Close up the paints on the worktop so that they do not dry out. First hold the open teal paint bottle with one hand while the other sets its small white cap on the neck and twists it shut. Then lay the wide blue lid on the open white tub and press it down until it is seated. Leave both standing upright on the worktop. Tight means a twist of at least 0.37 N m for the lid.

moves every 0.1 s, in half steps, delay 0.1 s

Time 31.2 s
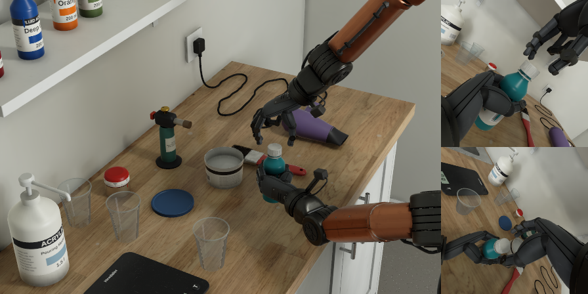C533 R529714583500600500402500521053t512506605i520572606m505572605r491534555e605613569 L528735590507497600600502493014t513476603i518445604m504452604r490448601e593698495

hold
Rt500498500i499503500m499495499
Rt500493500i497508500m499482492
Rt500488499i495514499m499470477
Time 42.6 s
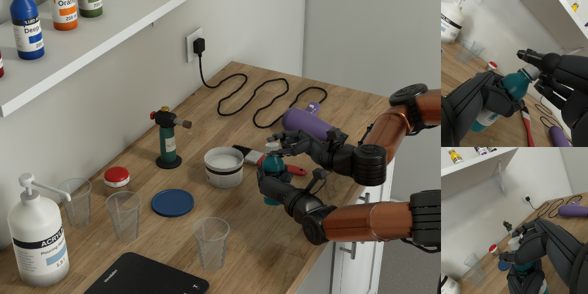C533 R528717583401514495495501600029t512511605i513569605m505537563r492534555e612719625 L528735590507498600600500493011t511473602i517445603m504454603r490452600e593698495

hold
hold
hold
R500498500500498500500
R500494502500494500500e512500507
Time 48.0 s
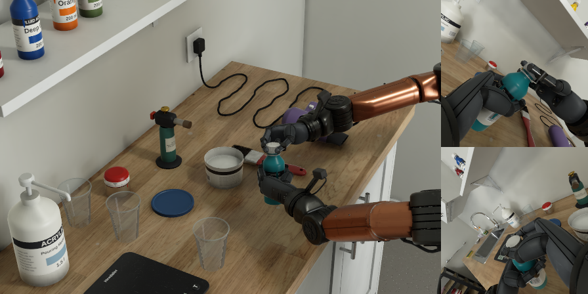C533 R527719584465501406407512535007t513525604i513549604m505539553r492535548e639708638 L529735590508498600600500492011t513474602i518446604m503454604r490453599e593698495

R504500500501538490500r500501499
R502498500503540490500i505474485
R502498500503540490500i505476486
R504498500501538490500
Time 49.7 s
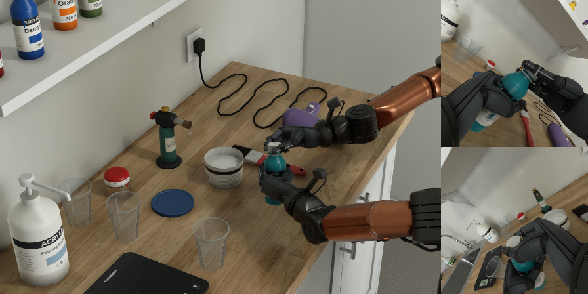C533 R526720584431508428430520569006t514524604i514548603m505539552r492536547e640703639 L529735591510498599600500490014t513477603i518446603m503454604r490452599e593698495

Lt500511501i501485501m500483501r500483502
Rt502532484i504477487 Lt500526501i500469501m500472502r500473503
Lt500531500i499476501m500475502r500480503
Rt502532485i504478488 Lt500518499i499490499m500481500r499483501
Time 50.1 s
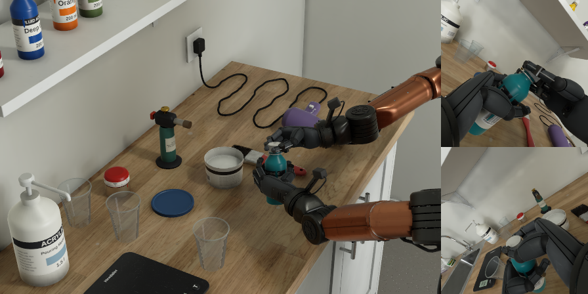C533 R526720585430508429431520569006t516525604i515547603m505539551r492536547e640703639 L529735590509498600600500491056t513495605i519421606m503432606r490431602e593698495

Rt500524490i502485493m500499501 Lt500503499
R500498498t500523491i502486494 Lt500496501r499494499
L502500500
Lr500499500
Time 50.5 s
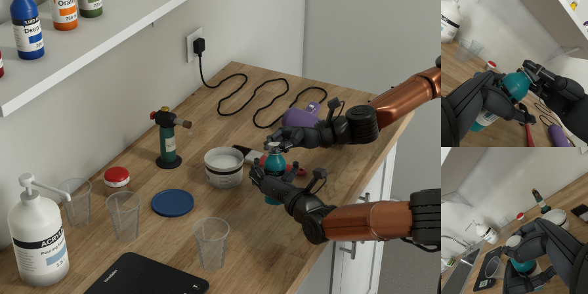C533 R526720584430508429431520570006t516524604i517547604m505539551r492536547e640703639 L529735590509498600600500491073t513505604i518418605m503419605r489419602e593698495

Lt500499500
hold
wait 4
Rt502524490
hold
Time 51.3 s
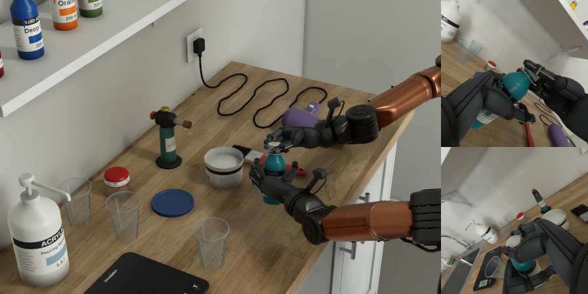C533 R526720584431508429431520569006t516524604i519547603m505539551r492536547e640703640 L529735590509498600600500491072t513503605i518418605m503419605r489418602e593698495

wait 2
L498500494500498500500
L497500484
L496498470502498500500
L494496456502498500500
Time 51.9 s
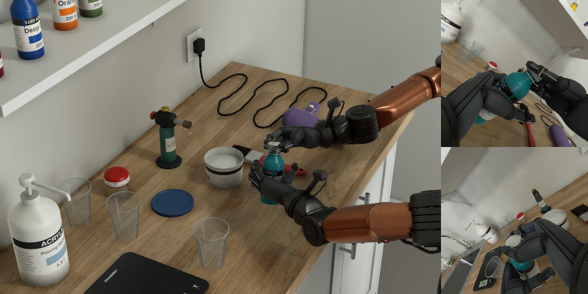C533 R526720584431508429431520569006t516525603i519547603m505539552r492536547e640703640 L529735588508498600600500492072t513503605i518418605m503419605r489418602e593697494

R506500502502498500500 L497496442500498500500
R512502507504494500500 L498492430498498500500
R519504513506486502500 L504486424492496500500
R529508520510480505500 L510480424486494499500
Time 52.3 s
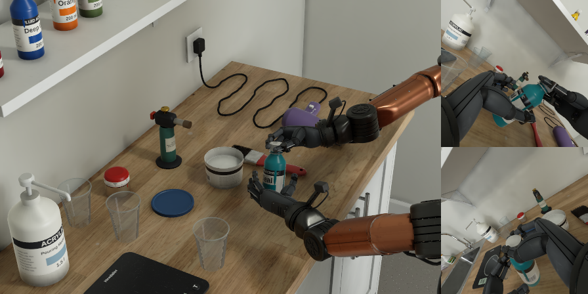C533 R528720585433509426429518568006t516525603i519547603m505539552r492536547e641702640 L527734575506499600600500494072t513503605i518418605m503419605r489418602e591694483

R539512524516474507500t502524490 L520472431478490497500
R545514528518470507500 L529468439472486496500
R546516531518468507500 L535468446468486496500
R544520530516470505500 L537468450466486496500
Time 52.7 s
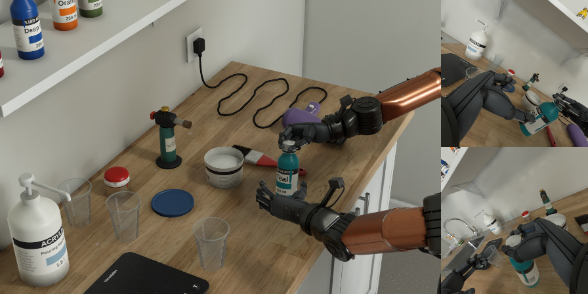C533 R536723590448516416416508553005t518525603i519547604m505539552r492536547e651702640 L532729560497516599600498503072t513503605i518418605m503419605r489418602e591678467

R541526526514476505500 L537466450464484496500
R537528522510482505500 L535466450464482496500
R531528516506488502500 L533470454466484498500
R521526511 L530476462470488496500e549394565
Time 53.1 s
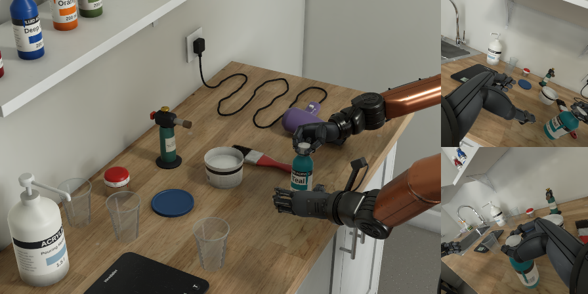C533 R545730596461522410408500540005t518525603i519547604m505539552r492536547e659705638 L539723549486541590599497517072t513503605i518418605m503419605r489418602e596652467

R514522507 L526482467476490497500e556400605
R510516507 L517482477480490499500e558420611
R506510504 L511480485486492499500e549448587
L505486490e527474548
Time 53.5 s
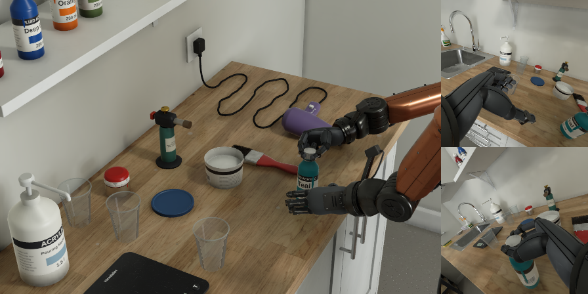C533 R548734597462522410408500539005t518525603i519547604m505539552r492536547e663709636 L543719542480556581597499524072t513503605i518418605m503419605r489418602e608632484

L500494494498498500500e511492519
hold
hold
hold
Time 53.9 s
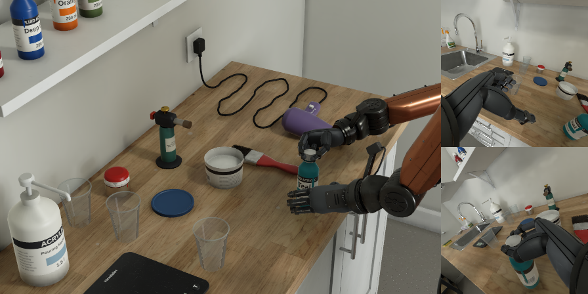C533 R548734597463523410408500538005t518525603i519547604m505539552r492536547e663709636 L544718540479557579597500526072t513503605i518418605m503419605r489418602e611628490

Rt502524490i498486493
hold
R500500500502500498500
R502502500508500498500i495485493
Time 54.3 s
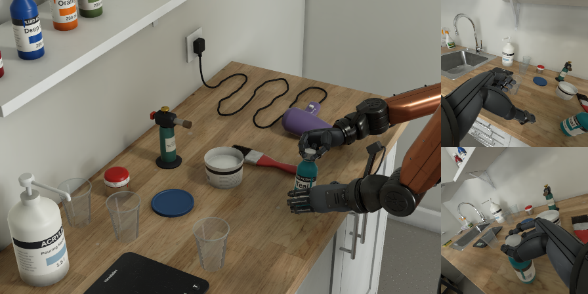C533 R548734597462523410408500539004t519525603i522545603m505539552r492536547e663709636 L544718541479557579597500526072t513503605i518418605m503419605r489418602e611628491

R502506500512500497500
R502508500512500497500
R500508500512500497500t500523491i501487494
R500508500514500495500i502488495
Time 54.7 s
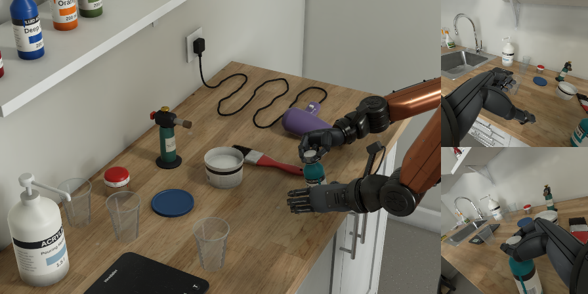C533 R548736597463531412408499538004t521526603i514547604m505538550r492536547e662705638 L544718541479557579597500526072t513503605i518418605m503419605r489418602e611628491

R500506500512500495500t498523490i503486493
R500506500t498526488i504482491
R500506500
R500506500t497527487i503480490
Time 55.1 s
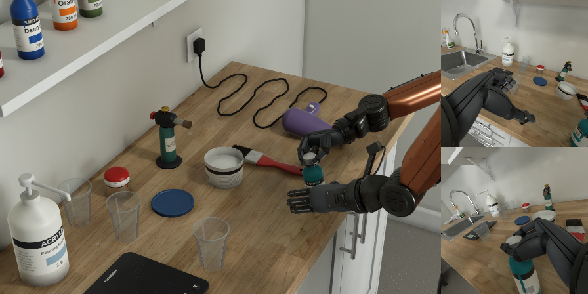C533 R548738597464537415408499538004t521527603i514547603m505539550r492536547e660700639 L544718541479557579597500526072t513503605i518418605m503419605r489418602e611628491

R502504498t497529486i504479489
R502504498t497530485i505478488
R500506500
R500506500
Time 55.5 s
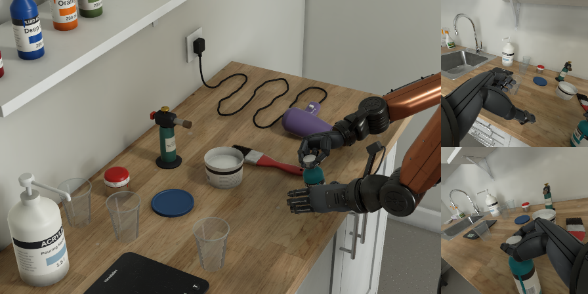C533 R548740597464537414408499538003t521527603i514547603m505538550r492536547e660702639 L544718541479557579597500526072t513503605i518418605m503419605r489418602e611628491

R500500500
Rt496530485
hold
hold
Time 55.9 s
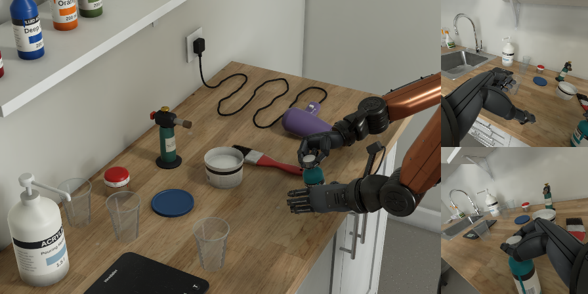C533 R548740597464537415408499538003t521527603i514547603m505538550r492536547e660702639 L544718541479557579597500526072t513503605i518418605m503419605r489418602e611628491

Rt495530485
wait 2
R504500500500500502500t492525489i503483492
R508500500500500504500t491520492i502488495
R512500499502500506500t490517494i501491497
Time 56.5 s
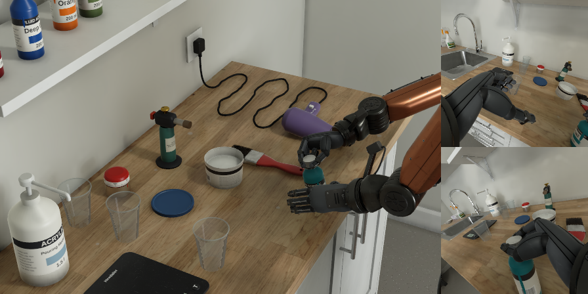C533 R548740597464537414408498538004t520526603i514547603m505538550r492536547e660702639 L544718541479557579597500526072t513503605i518418605m503419605r489418602e611628491

R514500499502500508500t490514495i500493498
R518502499501500510500t491509497i501497499r500501499
R518504501501500510500t492507498i501498499r500501500
R518504501501500510500
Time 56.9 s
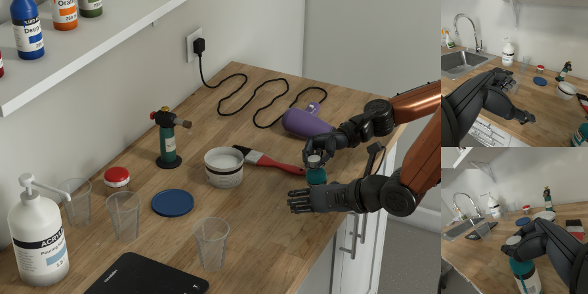C533 R551739597462536415408493538006t518525603i514549604m505539551r492536547e665707637 L544718540479557579597500526072t513503605i518418605m503419605r489418602e611628491

R518506499501500510500t492507498
R516506499500500508500
R512506499500500506500
R506506498
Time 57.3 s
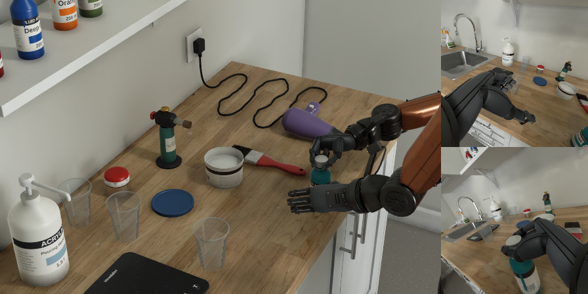C533 R555739597459533415409487538007t516524604i514549604m505539551r492537547e671712633 L544718540479557579597500526072t513503605i518418605m503419605r489418602e611628491

hold
hold
R500500500
hold
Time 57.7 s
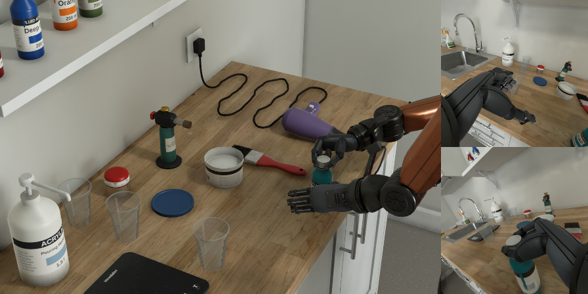C533 R556739597459533415409485538007t516524604i514549604m505539551r492537547e672713632 L544718541479557579597500526072t513503605i518418605m503419605r489418602e611628491

hold
hold
R500500500
hold
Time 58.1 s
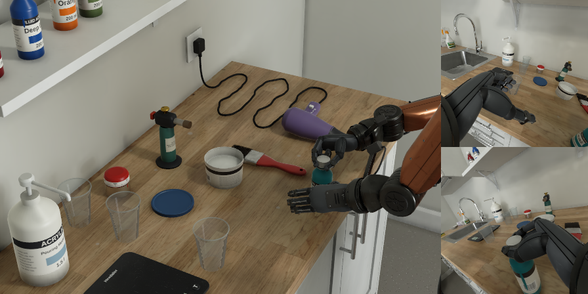C533 R556739597459533415409486538007t515524604i514549604m505539551r492537547e672713632 L544718541479557579597500526072t513503605i518418605m503419605r489418602e611628491

hold
hold
hold
R500500500
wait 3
R500502500t497504499i500498499
R500506500t501500500i500499500m500500501
Rt500498500i500502500m500500501
R500506498t499496500i500504500
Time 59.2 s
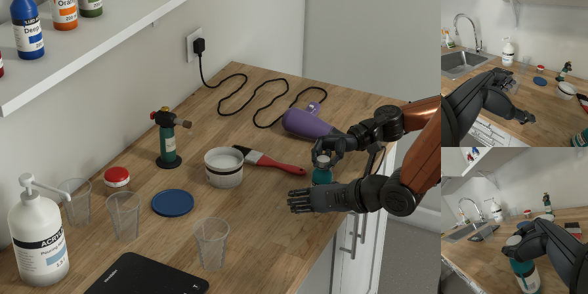C533 R556739597459533415409485539007t516524604i514550604m505539551r492537547e672713632 L544718541479557579597500526072t513503605i518418605m503419605r489418602e611628491

Rt498489500i500513501m500499502r500499502
Rt497483500i499520501m500499504r500498505
Rt498488500i499515501m500499506r500498505
Rt499494500r500498505
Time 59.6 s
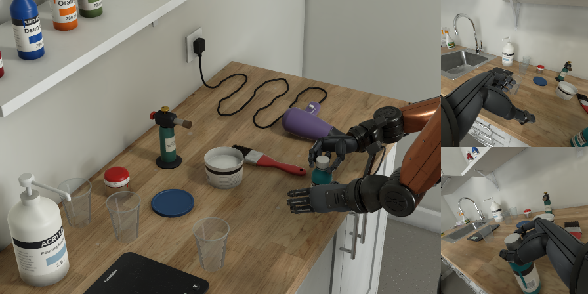C533 R556740597459533415409485539024t514514604i514563605m505538554r492536549e672714632 L544718541479557579597500526072t513503605i518418605m503419605r489418602e611628491

Rt499500500m500500505r500499504
Rm500500504
Rm500499504r500500502
hold
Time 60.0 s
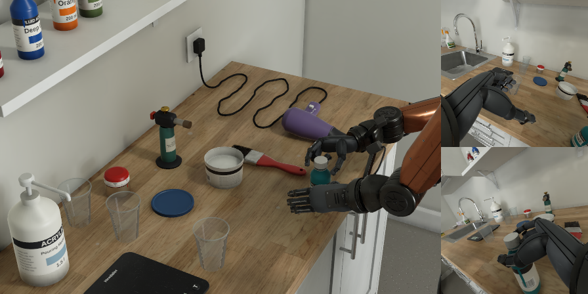C533 R556740597459533415409485538033t513508604i513570605m505537560r492534554e672714632 L544718541479557579597500526072t513503605i518418605m503419605r489418602e611628491

R500498500
hold
R500496500
hold
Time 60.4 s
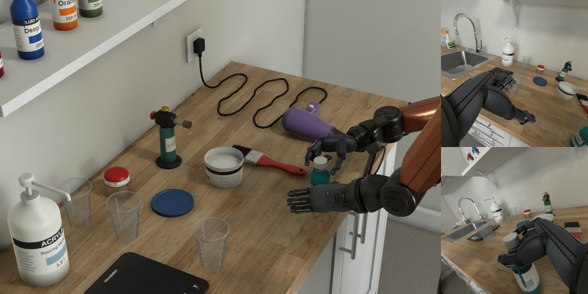C533 R556740597459533415409485538032t513509604i513570605m505536562r492534555e672714632 L544718541479557579597500526072t513503605i518418605m503419605r489418602e611628491

R502492502
R502486504
R502478506t500488500i499512500
R501468510502500498500t500484500i499516499
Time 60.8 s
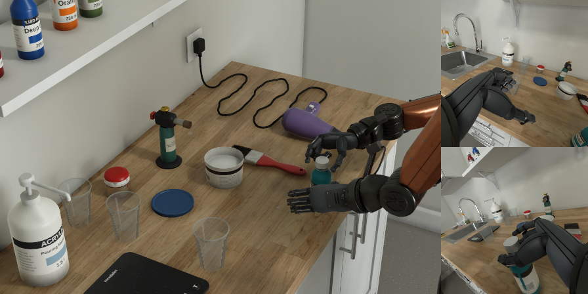C533 R556738597459533415409485538033t513508604i513571606m505536562r492534555e672712632 L544718541479557579597500526072t513503605i518418605m503419605r489418602e611628491

R493456514508500492500i500513499
R483446513515500483500
R467444510521500475500
R448450505529502474500
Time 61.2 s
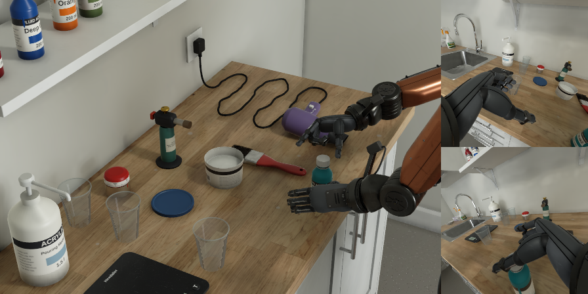C533 R554728600462543418408491537056t513493604i513586605m505536562r492534555e669697638 L544718541479557579597500526072t513503605i518418605m503419605r489418602e611628491

R430458500536506472500
R414468493539508474500
R408476491539508478500
R416484491535506484500
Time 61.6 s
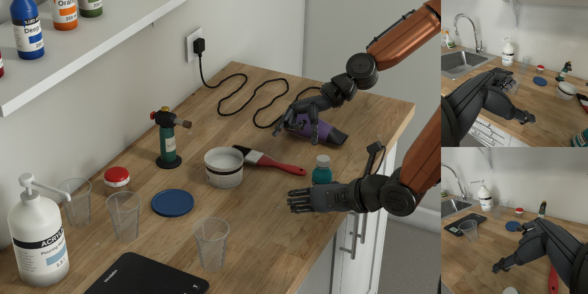C533 R538722600471569434408500540056t513493604i513586605m505536562r492534555e643656638 L544718541479557579597500526072t513503605i518418605m503419605r489418602e611628491

R428490492531506490500
R436494493528506492500
R440494493527506489500
R442494491523504491500
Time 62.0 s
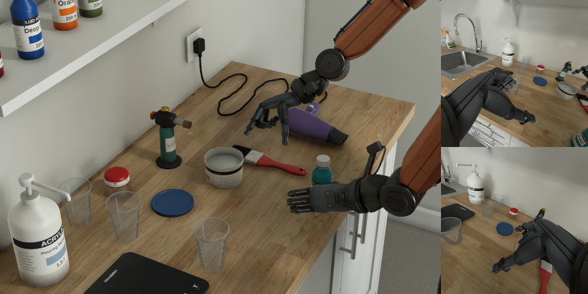C533 R523721599475584452410499544056t513493604i513586605m505536562r492534555e618636622 L544718541479557579597500526072t513503605i518418605m503419605r489418602e611628491

R446494491523504491500
R448496493523504491500
R444496491523504491500
R440500491525506491500
